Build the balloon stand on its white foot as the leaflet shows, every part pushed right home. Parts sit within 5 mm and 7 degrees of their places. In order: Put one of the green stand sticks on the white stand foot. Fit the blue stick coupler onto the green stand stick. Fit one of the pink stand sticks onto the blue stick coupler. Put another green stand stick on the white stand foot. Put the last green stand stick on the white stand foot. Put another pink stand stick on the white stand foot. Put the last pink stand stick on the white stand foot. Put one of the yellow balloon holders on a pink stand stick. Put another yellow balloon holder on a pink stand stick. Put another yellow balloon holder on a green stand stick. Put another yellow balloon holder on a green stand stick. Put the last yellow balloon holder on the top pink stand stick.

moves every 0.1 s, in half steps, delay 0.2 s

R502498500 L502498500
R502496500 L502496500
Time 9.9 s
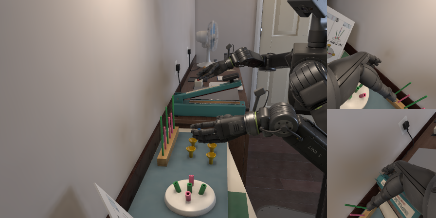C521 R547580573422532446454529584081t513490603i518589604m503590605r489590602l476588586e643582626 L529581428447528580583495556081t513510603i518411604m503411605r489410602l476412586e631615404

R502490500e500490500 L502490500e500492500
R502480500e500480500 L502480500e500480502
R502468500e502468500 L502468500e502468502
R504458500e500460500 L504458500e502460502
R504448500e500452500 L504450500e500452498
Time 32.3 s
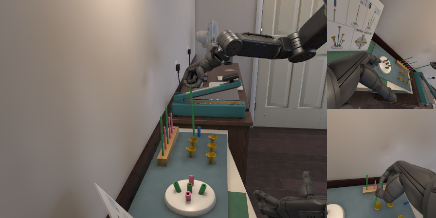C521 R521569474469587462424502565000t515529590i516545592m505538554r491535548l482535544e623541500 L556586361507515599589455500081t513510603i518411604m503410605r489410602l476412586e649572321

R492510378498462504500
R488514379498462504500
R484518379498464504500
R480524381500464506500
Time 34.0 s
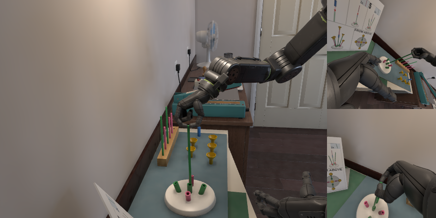C521 R514581421490586451401497515000t515529590i516545592m505538554r491535548l482535544e603554483 L556586361507515599589455500081t513510603i518411604m503410605r489410602l476412586e649572321

R504510500
R502512500
R502514502
R502518502
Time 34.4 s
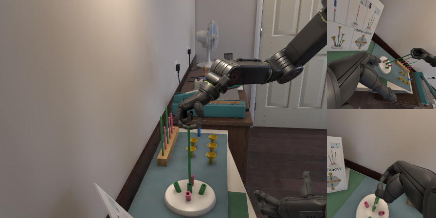C521 R514583421488586451401495515000t515529590i516545592m505538554r491535548l482535544e604555482 L556586361507515599589455500081t513510603i518411604m503410605r489410602l476412586e649572321

R502522502
R502524504498500500500
R502524504
R502522506496500500500
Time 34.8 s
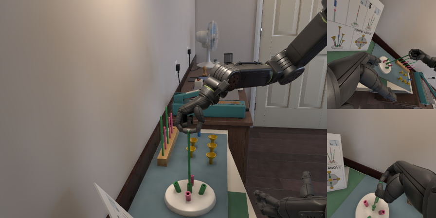C521 R514587421488586451401495516000t515529590i516545592m505538554r491535548l482535544e605555482 L556586361507515599589455500081t513510603i518411604m503410605r489410602l476412586e649572321

R502514504
hold
hold
hold
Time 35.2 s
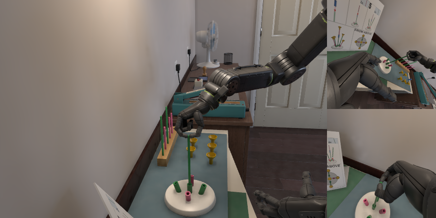C521 R514590422488585449401496515000t515529590i516545592m505538554r491535548l482535544e606556482 L556586361507515599589455500081t513510603i518411604m503410605r489410602l476412586e649572321

Rt500502499i500498499
Rt500500501i500500501
Rt500499500i500501500
Rt500498500i500502500
Rt500497499i500502499
Rt500497500i499503500
Rt499492501i498510500m500499503r500500502l500499502
Rt499491500i498512500m500500505l500499503
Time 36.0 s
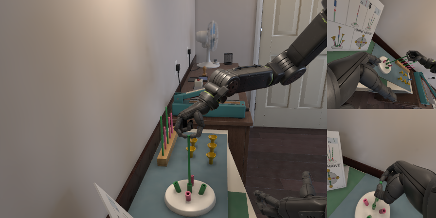C521 R514590422488585449401496516003t515527590i516547592m505538554r491535548l482535544e606556482 L556586361507515599589455500081t513510603i518411604m503410605r489410602l476412586e649572321

Rt499494500m500500505r500499505
Rm500500505r500500503l501498503
Rr500500503
Rr500500502l501499502
